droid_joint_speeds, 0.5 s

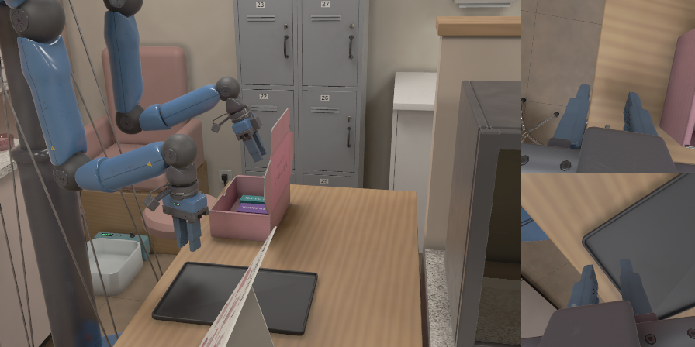R joints 12 -1 114 0 -113 -80, 412 -285 84, 1 1 -100, 93 -37 0, 27. L joints 8 -9 122 4 -89 -8, 456 252 103, 41 -1 -91, -2 -100 0, 40. Torso joints 796. Base. Camera 857 -1396 730, -22 90 -38, 97 22 -3

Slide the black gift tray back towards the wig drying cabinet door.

[0.38, -0.02, -0.13, -0.02, 0.13, -1.09, 0.71, 0.00, 0.00, 0.00, 0.00, 0.00, 0.00, 0.58, 0.000, 0.000, 0.000, 0.000]
